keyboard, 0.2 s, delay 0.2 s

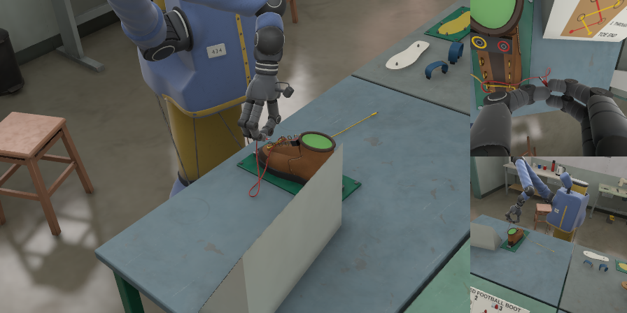R -20 956 1373, -17 93 -34, -61 -37 -70, 0, tips 0 -9 158, 15 8 159, -15 6 159. Base. Camera 1911, -5 59 80, 100 9 0

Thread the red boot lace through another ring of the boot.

> d21 f7 w25 k1 q7 j4
